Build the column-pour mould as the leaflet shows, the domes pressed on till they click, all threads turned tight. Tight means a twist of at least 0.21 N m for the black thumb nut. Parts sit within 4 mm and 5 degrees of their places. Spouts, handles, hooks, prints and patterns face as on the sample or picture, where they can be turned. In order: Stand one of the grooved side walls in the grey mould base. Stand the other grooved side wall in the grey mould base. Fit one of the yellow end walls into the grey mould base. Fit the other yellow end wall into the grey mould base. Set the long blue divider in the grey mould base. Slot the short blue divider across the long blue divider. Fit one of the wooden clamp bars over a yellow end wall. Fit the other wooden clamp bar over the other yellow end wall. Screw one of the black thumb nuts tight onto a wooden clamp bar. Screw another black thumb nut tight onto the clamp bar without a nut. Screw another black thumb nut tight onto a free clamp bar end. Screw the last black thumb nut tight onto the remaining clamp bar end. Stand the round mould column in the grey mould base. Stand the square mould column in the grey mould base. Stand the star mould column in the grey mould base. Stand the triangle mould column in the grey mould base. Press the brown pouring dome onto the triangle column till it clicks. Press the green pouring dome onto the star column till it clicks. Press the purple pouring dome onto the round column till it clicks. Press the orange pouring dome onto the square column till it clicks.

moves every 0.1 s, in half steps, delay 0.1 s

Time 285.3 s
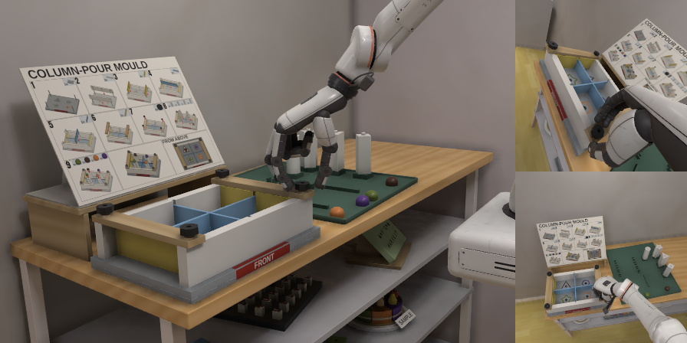C513 R519569539500600501400500501042t521535677i534598678m509598678r486558593l469555584e619442495

R501500502498482501500
hold
hold
R503498500500500500500
Rt500505500i500496500m500496500
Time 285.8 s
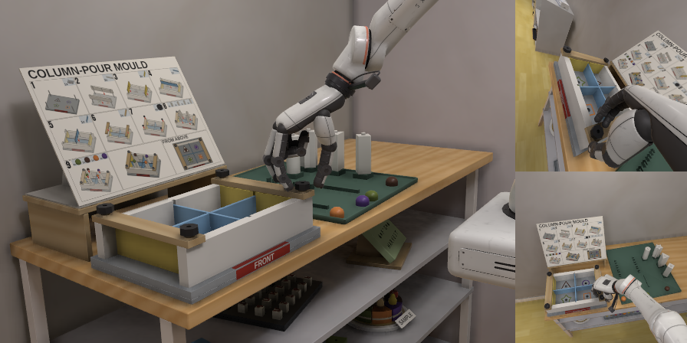C513 R519569539500600500400500493042t521535677i534598678m509598678r486558593l469555584e617443497

hold
Rt500505500i500496500m500496500
Rt500505500i500496500m500496500
Rt500504500i500496500m500496500
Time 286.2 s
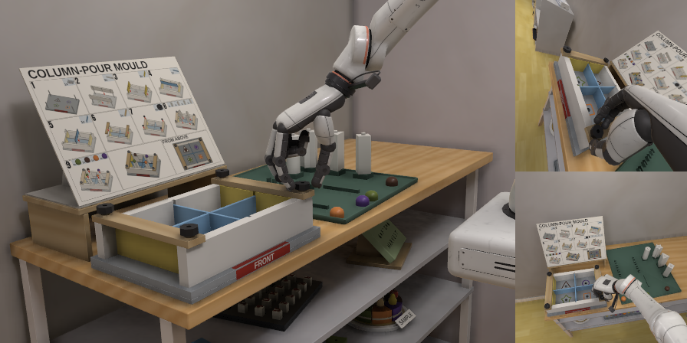C513 R519569539500600500400500493032t521540677i534593678m509593678r486558593l469555584e617443497

Rt500504500i500496500m500496500
Rt500504500i500496500m500496500
Rt500505500i500495500m500496500
Rt500501500i499500500m501500500
Rt501514496i498494498m500495498r500500498l501500499
Rt502527490i497488495m499488494r500500496l501501496
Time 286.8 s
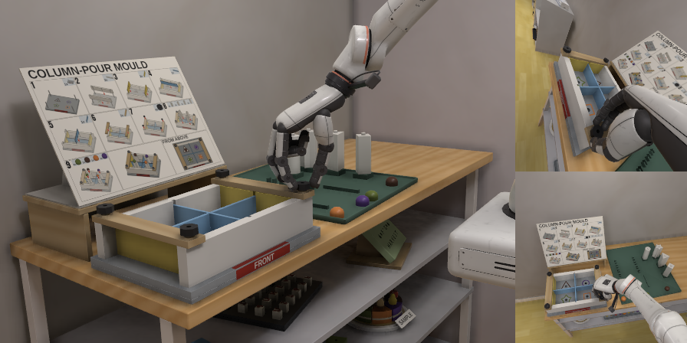C513 R519569539500600500400500493024t522544677i534590678m509590678r486558593l470555584e617443497

Rt504536486i497482494m499483493
R500500500500510500500m499484493r500500496l501501496
R500498500500528500500t504535486i498482494m500484493r500500496l501501497
R502498499500540500500r500500496l501501497
